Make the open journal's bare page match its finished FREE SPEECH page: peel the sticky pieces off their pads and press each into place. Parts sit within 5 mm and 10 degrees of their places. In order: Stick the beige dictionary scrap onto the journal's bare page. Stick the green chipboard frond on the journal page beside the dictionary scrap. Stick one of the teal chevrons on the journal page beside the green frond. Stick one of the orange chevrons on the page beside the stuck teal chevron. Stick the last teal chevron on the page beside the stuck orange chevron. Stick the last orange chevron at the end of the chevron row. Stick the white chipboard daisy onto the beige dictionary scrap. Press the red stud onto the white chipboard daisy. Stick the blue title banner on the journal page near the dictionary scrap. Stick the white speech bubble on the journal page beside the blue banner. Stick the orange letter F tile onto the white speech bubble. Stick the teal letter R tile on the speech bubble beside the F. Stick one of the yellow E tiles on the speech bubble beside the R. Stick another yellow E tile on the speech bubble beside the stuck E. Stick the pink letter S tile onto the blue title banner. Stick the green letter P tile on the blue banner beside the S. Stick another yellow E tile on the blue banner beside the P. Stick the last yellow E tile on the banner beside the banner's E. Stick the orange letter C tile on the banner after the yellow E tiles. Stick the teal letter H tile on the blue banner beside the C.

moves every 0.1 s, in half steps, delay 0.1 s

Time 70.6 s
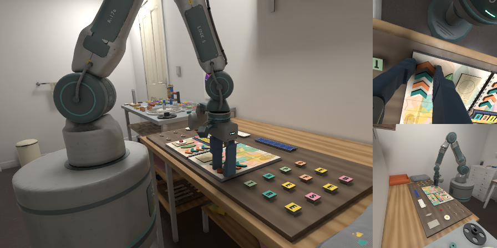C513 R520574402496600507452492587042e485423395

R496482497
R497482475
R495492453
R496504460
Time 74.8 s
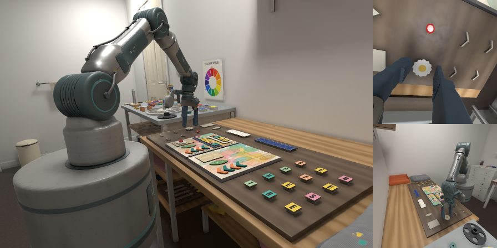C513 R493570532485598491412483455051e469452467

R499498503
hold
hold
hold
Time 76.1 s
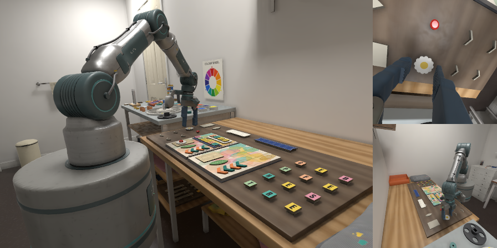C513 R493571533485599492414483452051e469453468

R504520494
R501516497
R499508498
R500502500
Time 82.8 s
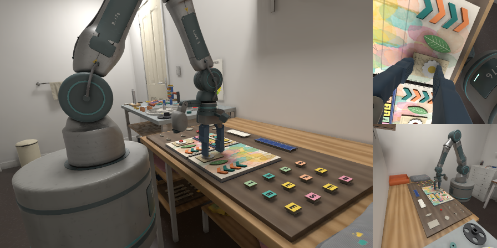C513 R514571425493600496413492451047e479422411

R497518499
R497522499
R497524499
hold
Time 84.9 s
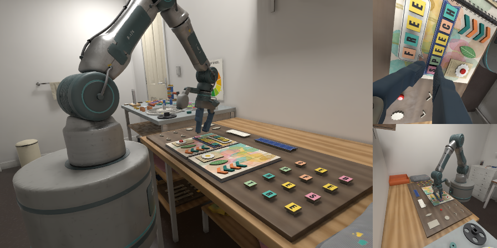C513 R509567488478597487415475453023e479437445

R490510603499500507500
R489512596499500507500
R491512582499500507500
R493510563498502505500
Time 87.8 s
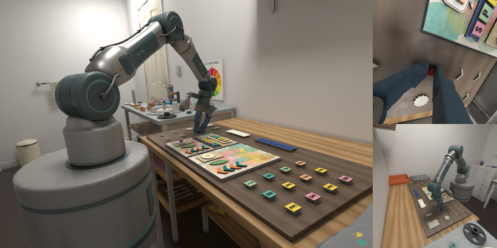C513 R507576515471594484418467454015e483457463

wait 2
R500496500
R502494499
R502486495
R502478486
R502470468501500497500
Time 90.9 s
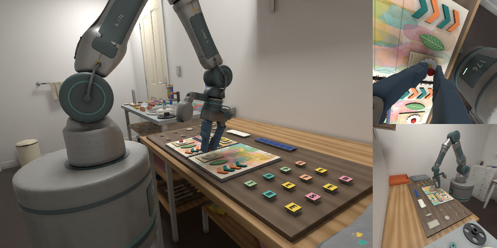C513 R512568423478597488416474453015e482423413

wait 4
R500510500
R500520500
R500522500
R499516498
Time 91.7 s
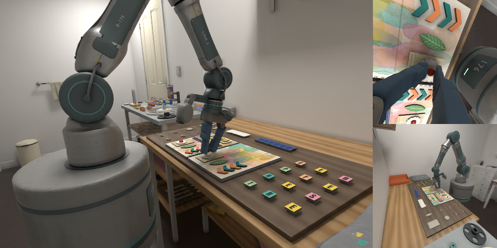C513 R512570424477597488416474453015e484425414

R497510499
R497504499501500497510
R499500498501500497504
R499500498500500500500
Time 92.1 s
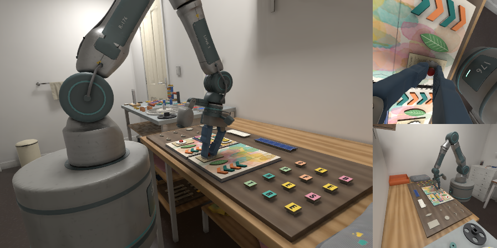C513 R512572424478597488416475453018e485426414

hold
hold
hold
hold
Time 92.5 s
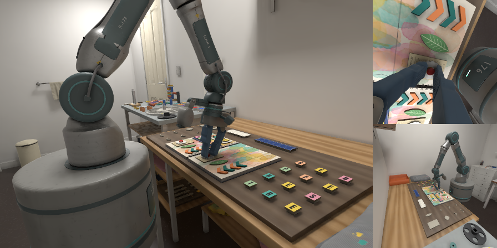C513 R512572424478597488416475453019e485426414

hold
R497490499
R500480500
R507478505
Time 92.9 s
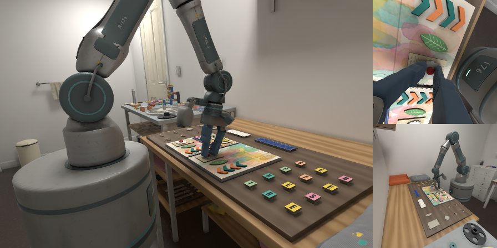C513 R512571424478597488415475453020e484425414

R516488510
R513502509
R506512504
R499518498
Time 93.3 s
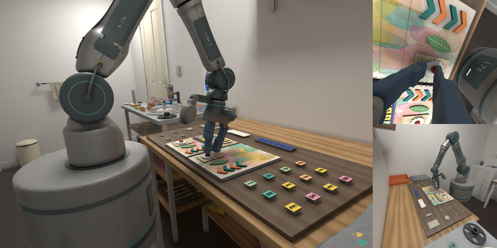C513 R514570425478597487416474453020e485425414

R499522498
R499524498
hold
hold
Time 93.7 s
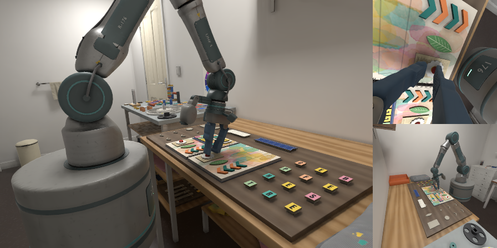C513 R514571425477597487416474453020e486426415

R499494498
R502468499501500497526
R516458506
R536464514
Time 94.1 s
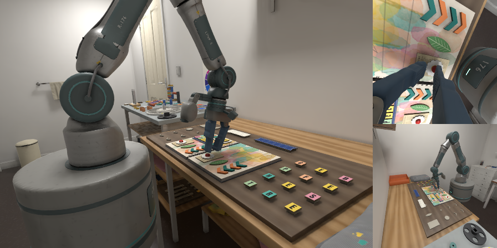C513 R516566426478597488415475453038e483424413

R566480526501500497500
R586490531
R597496535503500496500
R598500537
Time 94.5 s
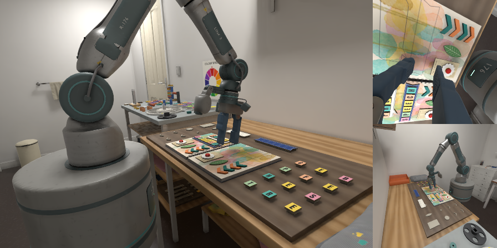C513 R529564431479597488415476453046e486427415

R598502537503500496500
R598506537
R600510536502500495500
R600512536
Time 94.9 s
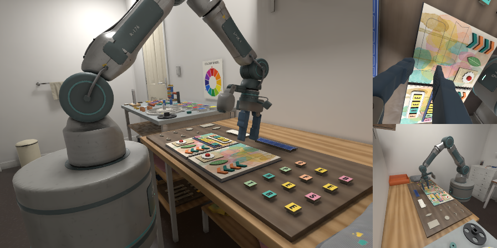C513 R550565438480597489415477453046e497436418

R597512535502500495500
R593514535
R577516529503500496500
R560516522503500496500
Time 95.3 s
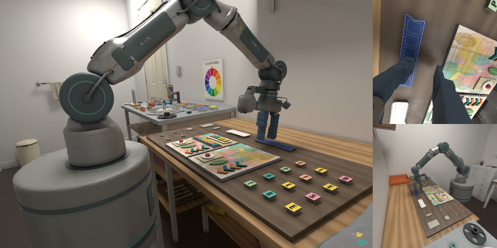C513 R572568447482598490415479452046e510452423

R540512514502500495500
R523508507
R508502503
hold
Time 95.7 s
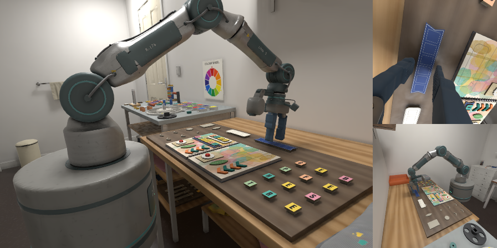C513 R578571449484598490414481452046e513457424

R499498498502500499500
R499498498
hold
R497498499
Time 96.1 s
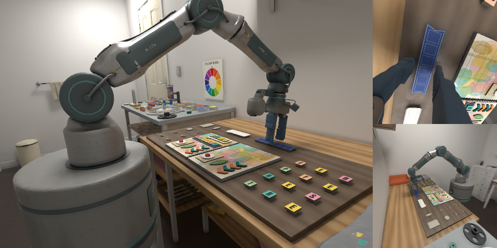C513 R578571449484598491414481452046e513457424

R497506495
R498516492
R499520494
R499518498
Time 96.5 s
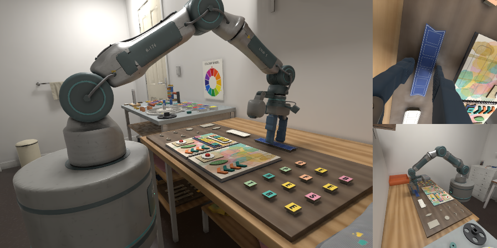C513 R578573448484598491414481452046e514457424

hold
R500502500
hold
R499498498500500500489
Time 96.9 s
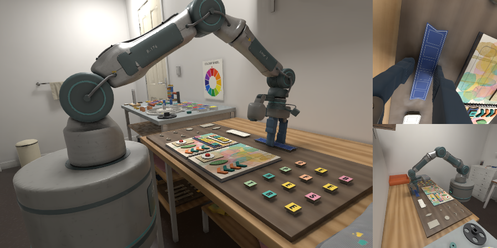C513 R578575448484598491414481452046e515459424

hold
hold
hold
hold
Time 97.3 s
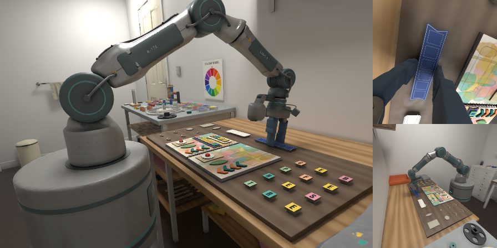C513 R578575448484598491414481452038e515459424

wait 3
R500496500
R503492501
R500484500
R491476495502500499500
R474466484503500496500
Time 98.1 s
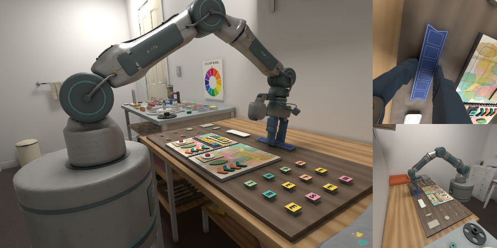C513 R579574448484598491414481452038e515459424

R456460470
R431464454503500496500
R413472444503500496500
R403482438502500495500
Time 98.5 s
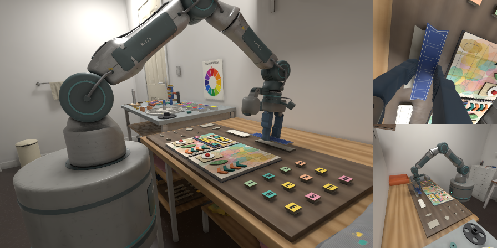C513 R568567442487599493414485452038e504443418

R402490436
R403500438501500497500
R409504440501500497500
R422510449501500497500
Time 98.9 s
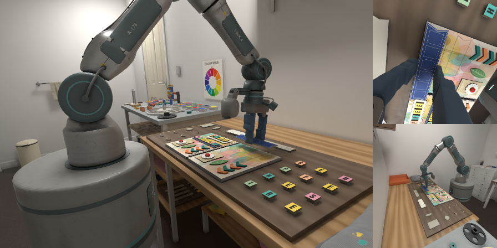C513 R551566431490599494413488452038e495433413

R439512461501500497500
R459512475
R475508485502500499500
R490504494
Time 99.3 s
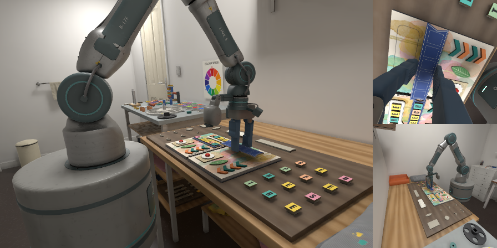C513 R538568423492600495413491451038e489427409

R496500497500500500500
hold
hold
R497510499
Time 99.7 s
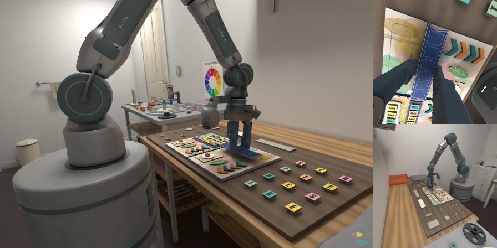C513 R537569422492600496413491451038e489427409

R497520499
R499522498
R500516500500500500500
hold
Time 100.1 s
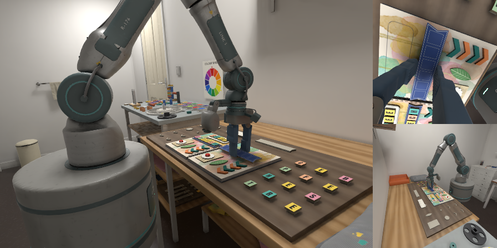C513 R536573422492600496413491451038e492429410

R497504499500500500510
R499500498500500500504
hold
hold
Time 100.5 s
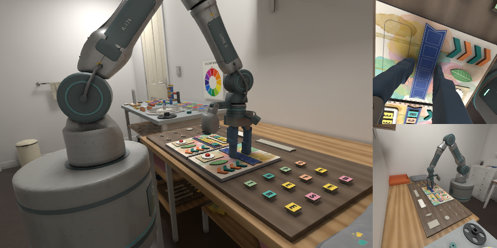C513 R536574422492600496413491451048e492430410

R497500499
hold
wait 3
R495492498
R498484501
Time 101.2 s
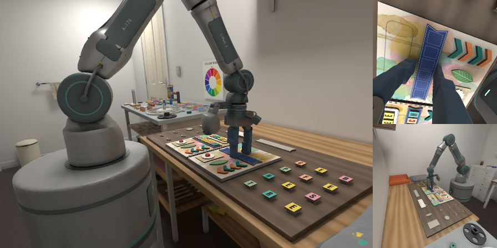C513 R537574422492600496413491451043e493430410

R516484510
R533492517
R528504516
R510512506
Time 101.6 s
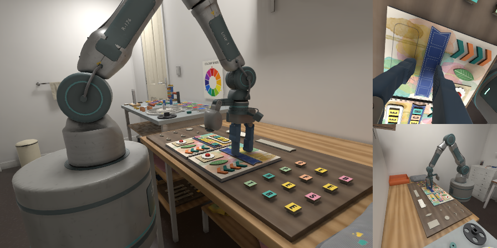C513 R540572424492600495413491451042e493430410

R498518501
R496522497
R496524497
hold
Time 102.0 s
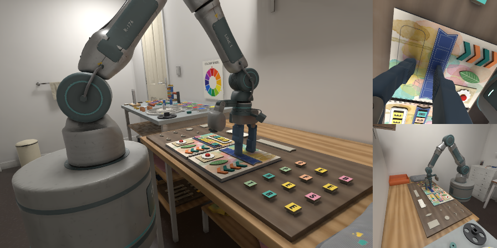C513 R542573425492600496413491451042e495432411

hold
R496494497
R496470502500500500509
R499456521
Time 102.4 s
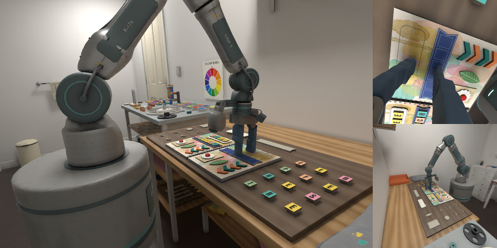C513 R542573425492600495413490451042e495432411

R501460544500500500500
R509474573
R512486594499500503500
R514492607497500504500
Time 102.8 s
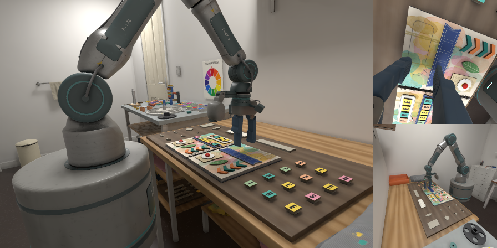C513 R543566433492600495413490452051e491430414

R513496609
R514498611499500503500
R513500609
R515504608502500504500
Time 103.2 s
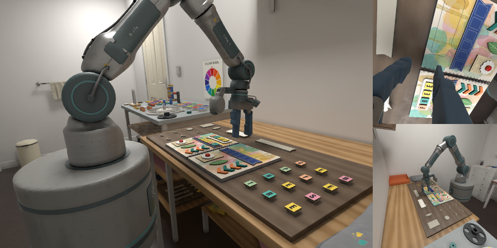C513 R546566455489599493413487452051e493436426

R514506607502500504500
R514508607
R512510603501500502500
R511512586501500502500
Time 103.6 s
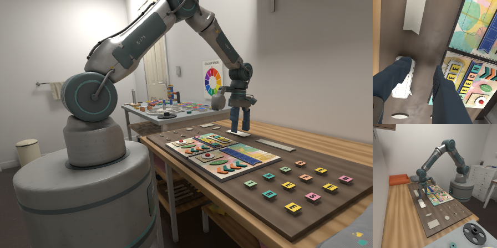C513 R549567478487599492414485452051e496446438

R509512565501500502500
R505510542501500502500
R502506523
R500504509
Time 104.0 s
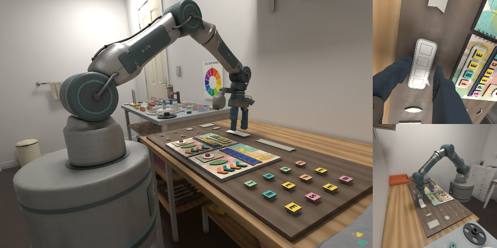C513 R552570493485598491414483452051e499456447

hold
hold
R499496498
hold
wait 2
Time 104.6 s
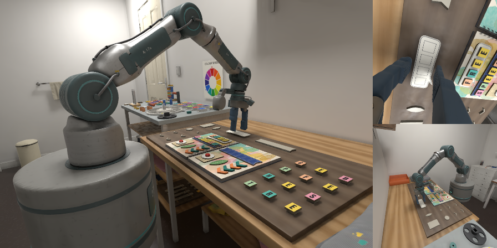C513 R552570494485599492414483452051e499457447

R498496496
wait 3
R501506497
R500516496
R500520496498500501500
R498516496
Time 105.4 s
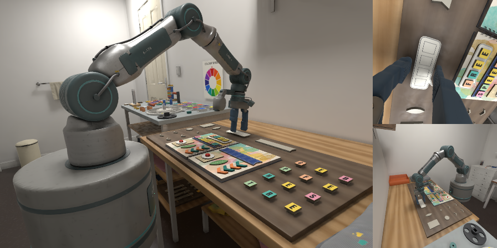C513 R552572494485599492414483452051e500457447

R499508498
R500502500
hold
R499498498502500499489
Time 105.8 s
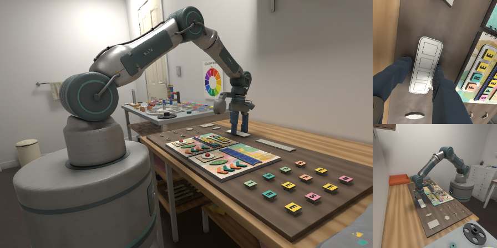C513 R552575494485598491414482452051e500459448

hold
hold
hold
hold
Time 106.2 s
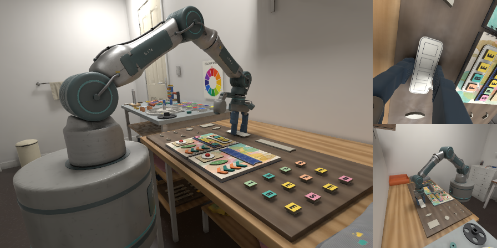C513 R552575494485599492414483452044e500459448

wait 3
R502496499
R503492501
R503486496
R499478489
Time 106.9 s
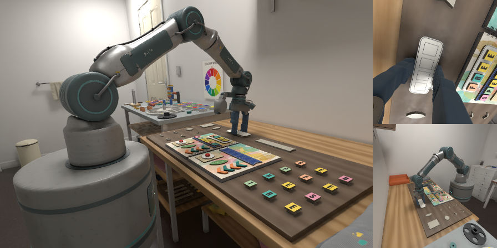C513 R553574494485599492414483452044e501459448

R499470470501500497500
R498464450
R497466426501500497500
R497472408501500497500
